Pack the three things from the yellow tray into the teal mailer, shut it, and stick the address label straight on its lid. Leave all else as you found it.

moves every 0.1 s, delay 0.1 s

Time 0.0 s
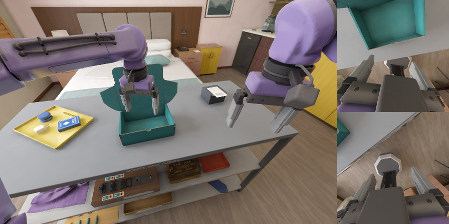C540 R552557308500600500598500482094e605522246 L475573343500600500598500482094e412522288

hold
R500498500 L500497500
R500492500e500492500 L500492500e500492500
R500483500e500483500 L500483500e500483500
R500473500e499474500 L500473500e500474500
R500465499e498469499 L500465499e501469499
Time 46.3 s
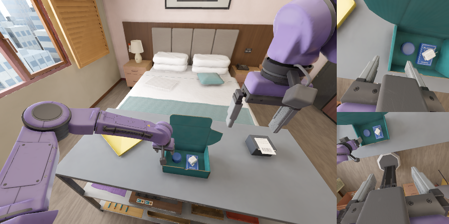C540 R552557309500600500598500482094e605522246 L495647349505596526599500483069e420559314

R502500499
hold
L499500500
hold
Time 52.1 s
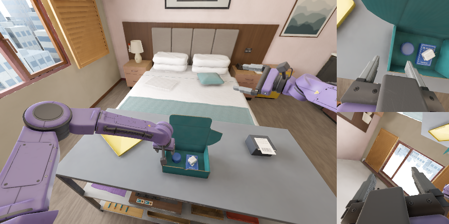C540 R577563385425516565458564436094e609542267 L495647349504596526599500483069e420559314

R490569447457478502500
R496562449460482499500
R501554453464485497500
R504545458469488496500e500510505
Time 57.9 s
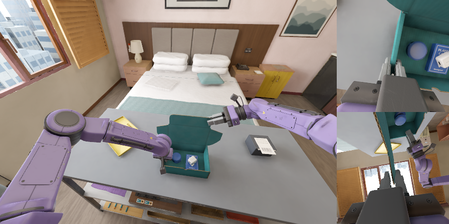C540 R549610368413547512486500401016e598555283 L494666349504597526599500485015e423568317

hold
R500500500500500500497 L500500499500500500497
hold
R500500500500500500497 L500500500500500500497
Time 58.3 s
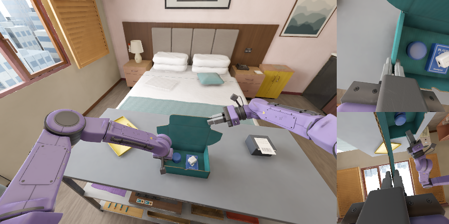C540 R549610368413547512486500401009e598555283 L494666349504597526599500485010e423567317

hold
R500500500500500500497
hold
hold
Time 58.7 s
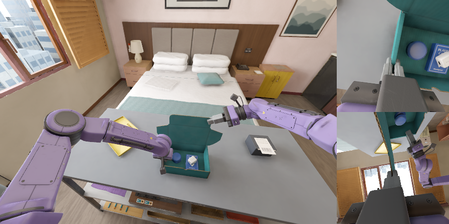C540 R549610368413547512486500401002e598555283 L494666348504597526599500485009e423567317

R500500499503500500500
R499500497506500499500
R499500495512500498506
R499501493517500497500
R499501491522500497500
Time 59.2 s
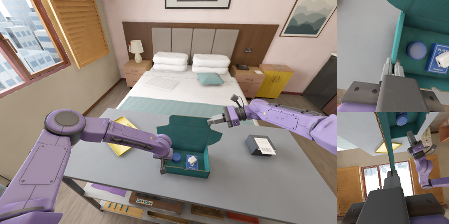C540 R549610368413547515486505401002e600554281 L494666349504597526599500486009e423567317

R499502490525499496500
R499503490526499496500
R499503490527500496500
R499504491528500496500
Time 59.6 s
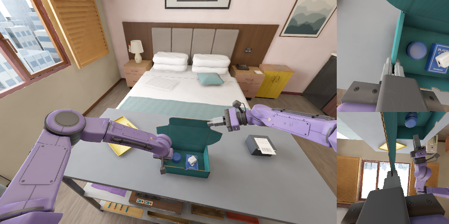C540 R548611365414545525487528405002e606550276 L494666349504597526599500486009e423567317

R499505491528500496500
R499506491528499496500
R499506492528499496500
R499507492528499496500
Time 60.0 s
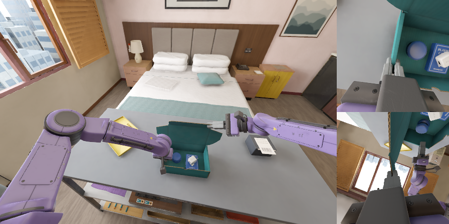C540 R548612362416540538488554416002e613552269 L494666349504597526599500486009e423567317

R500508493527500497500
R500508493527500496500
R500509493527500496500
R500509494527500496500
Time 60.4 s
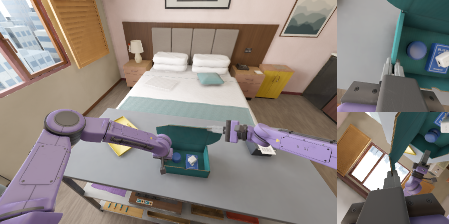C540 R548614360418531548491575435002e620559263 L494666349504597526599500486009e423567317

R500509495527500496500
R500510496527500496500
R500510497527500496500
R500510497527500496500
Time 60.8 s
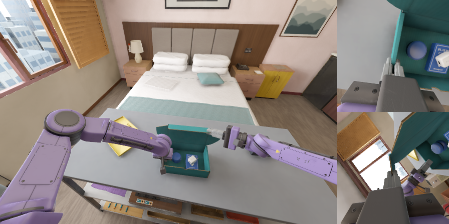C540 R547617358418520554494591458002e624570259 L494666349503597526599500486009e423567317

R500510498527500496500
R500511498527500496500
R500511499528500496500
R500511500528501496500
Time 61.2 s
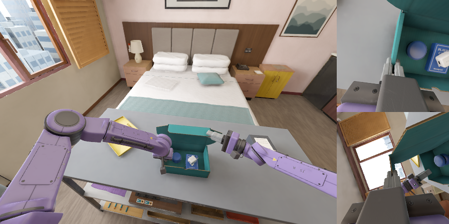C540 R547620357419507558498599485002e625581257 L494666349503597526599500486009e423567317

R500511501527501496500
R500510501527501495500
R500510502527501495500
R501510503527501496500
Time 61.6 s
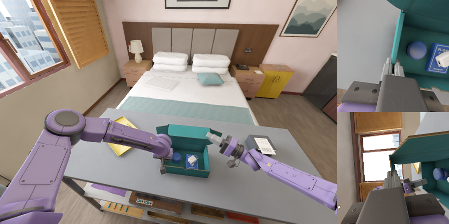C540 R547623357419493558502599514002e624590257 L494666349503597525599500486009e423567317

R500510504527500496500
R501509504526501496500
R500509504525501496500
R500507503520501497500
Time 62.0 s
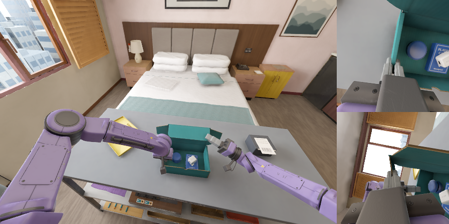C540 R547627358418481555506591541002e620597259 L494666348503597525599500486009e423567317

R500505502515501497500
R500502501507501498500
R500499500500500500500
R500496499492500501500
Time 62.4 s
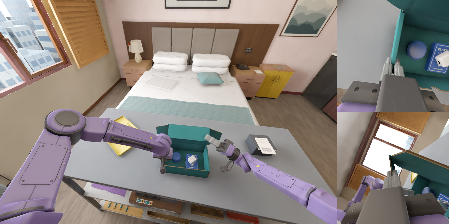C540 R548628359418473551508582556002e617601262 L494666348503597525599500486009e423567317

R500494497485500502500
R499492496480500503500
R499491496477500503500 L500500500500500500500
R499491496476500503500
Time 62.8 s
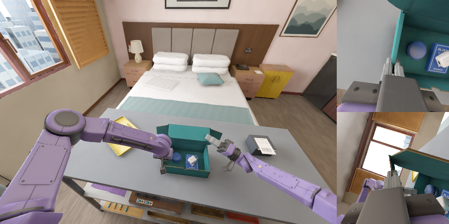C540 R548627358419479554507589545002e619598260 L494666349504597526599500486009e423567317

R499490497476500503500
R500490497476500503500
R500490498476500503500
R500490498476500503500
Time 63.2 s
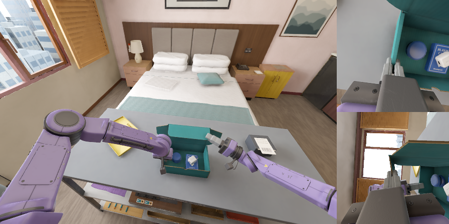C540 R547624357419491558503598521002e623591257 L494666349504596526599500486009e423567317

R500490499478500503500
R500492500482500503500
R500494500487500502533
hold
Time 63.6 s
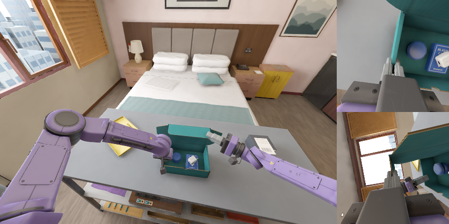C540 R547622357419502559500600496002e625584256 L494666349504596526599500486009e423567317

hold
R500499500499500500500
hold
R500500500
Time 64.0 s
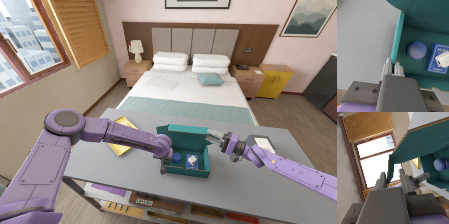C540 R547621357419505559499599490035e625582256 L494666349504596526599500486009e423567317

hold
hold
R510498493497500501505 L500500500499500500526
R520495486493500501500 L500498500
R530490481487500502500 L500489500e494496498
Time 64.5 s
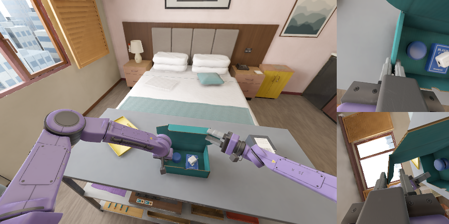C540 R548621357419505559499599489040e626582256 L494666349504597526599500486027e423567317

R533485480481500503500 L499477499500500500505e493491497
R530482485477500503500 L496467500498497499500e485485494
R524480490474500503500 L492464503496493497500
R519481495473500503500 L487470506492488494500
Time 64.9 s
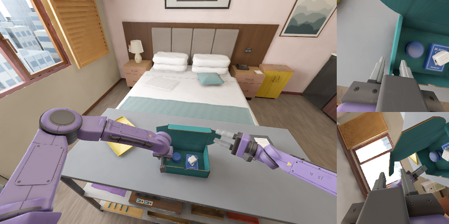C540 R557617351419513557496596474040e629575248 L493661349504597525599500486040e421565316

R517483498473500503500 L482479508490484492500
R516488501473501502500 L479486509488481491500
R515493503473501501500 L478489509487480491500
R514500507473502500500 L478490509487480491500
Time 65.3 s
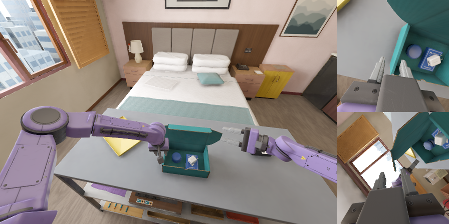C540 R563612350418525552493585448040e629566247 L489653350508598517600492501040e415562313

R513507509473503499500 L478490510487480490500e475508490
R512514512473504497500 L478491510487480490500
R511519514473505496500 L478491510487479490500
R510523516473505495500 L478491510487479490500
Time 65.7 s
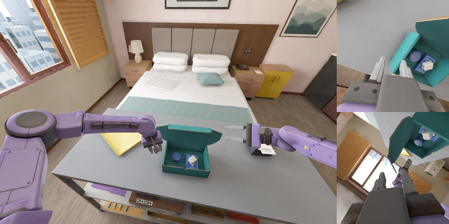C540 R567613352420539545492567427040e625557252 L482650353515599506596484523040e407564311

R509524516473505494500 L479490510487479490500
R509525516473504494500 L481489511487479490500
R509525515474504494500 L483488512487480491500
R509525515474504494500 L486487514487480491500
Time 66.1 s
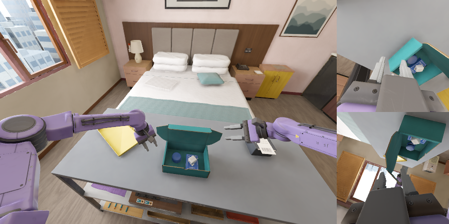C540 R570620357424555535491545411040e618552263 L476647356525597497586479546040e402565308

R510525515474505494500 L489486516487480491500
R510524515474505494500 L492484518487479490500
R509523514476504494500 L495482519487479490500e499505500
R507518511480503495500 L499481521487479490500e502506502
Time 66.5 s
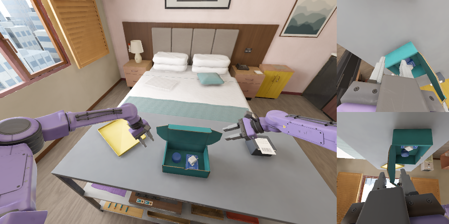C540 R573628361429567521489519402040e608553275 L472643361535593491572479566040e400566306

R504513508485502497500 L502479523487480490500
R503508504491502498500 L504478524487480490500
L505477525487480490500
L506477525487479490500
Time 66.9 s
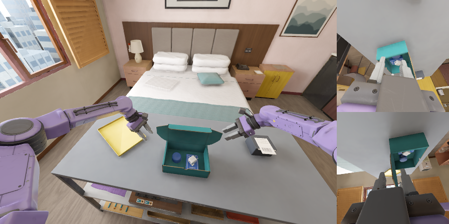C540 R575632364432573510487501401040e601559282 L472637367547587487554483583040e401567307

L506478525487479490500
L509484523487479490500
L513492519488480491500
L517502512489482492500
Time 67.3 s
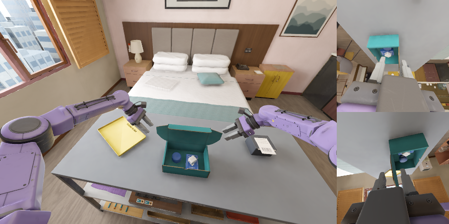C540 R575633364432573509486500401040e600559283 L474630375559580487533491594040e404568310

L518509506492485493500
L514510501495490495500
L509507499
L504503499499498499500
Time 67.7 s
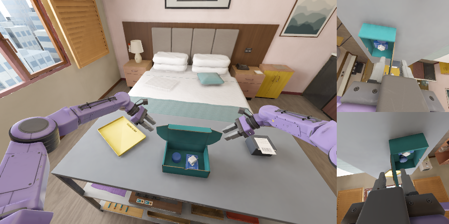C540 R575633364432573509486500401040e600559283 L479632378567574490516499599040e406570311

hold
L500500500
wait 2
L500500500e502496501
Le505490502
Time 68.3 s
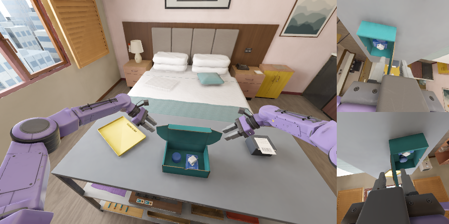C540 R575633364432573509486500401040e600559283 L480632378568573490514500599040e406570311

Le508483502
Le512478503
Le514476503
Le514477502
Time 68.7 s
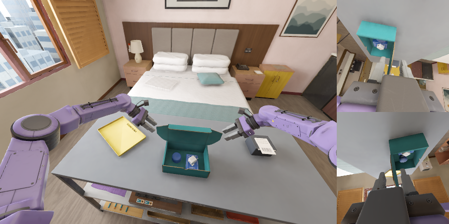C540 R575633364432573509486500401040e600559283 L480633378568573490514500599040e408567311

hold
hold
hold
hold
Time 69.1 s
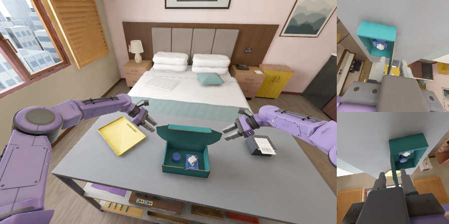C540 R575633364432573509486500401040e600559283 L480633378568573490514500599040e411561312

hold
R498502500 L502502500
R495504501 L504504499
R491510502500499500500 L509509499500501500500
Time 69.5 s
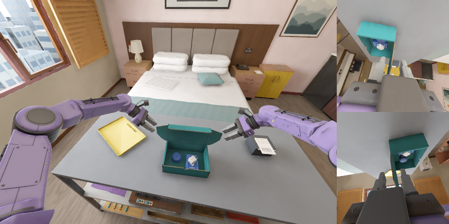C540 R575633364432573510486500401040e600559283 L480633378568573490514500599040e412561312

R486514503501498500500 L513514498
R484518504 L516518498500502500500
R482519504501498500500 L517519498
R485516503 L515516498501501500500
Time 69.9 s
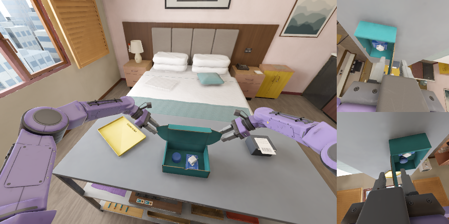C540 R571637365432573509488500401040e599561284 L484637378567573489516500599040e414563313

R489512502 L511512498501501500500
R493507501500499500500 L507507499
hold
hold
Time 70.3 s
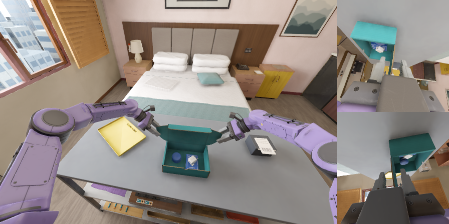C540 R567641366432573508489501401040e597564286 L487641377567573489517499599040e417565315

R500500500500500500497 L500500500500500500497
R500500499500500500497 L500500499500500500497
R500500499500500500497 L500500499500500500497
hold
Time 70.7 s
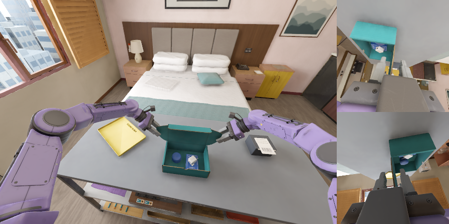C540 R567641366432573508489501401034e596564286 L487641377567573489517499599034e417565315

R500500500500500500497 L500499500500500500497
hold
R500500500500500500497 L500499500500500500497
L500500500
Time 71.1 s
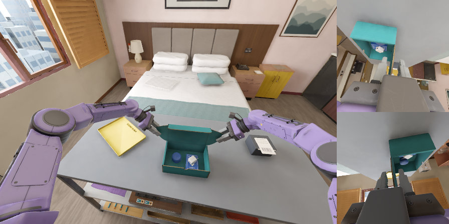C540 R567641366432573508489501401028e597564286 L487641377567573489517499599028e417565315

R500500500500500500497 L500500500500500500497
hold
R500500500500500500497 L500500500500500500497
hold
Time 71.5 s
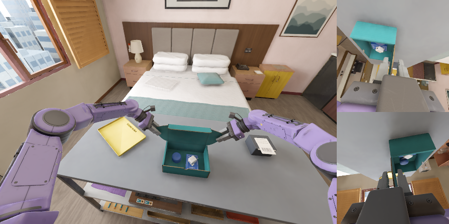C540 R567641366432573508489501401022e596564286 L487641377567573489517499599022e417565315

R500500500500500500497 L500500500500500500497
hold
R500500500500500500497 L500500499500500500497
hold
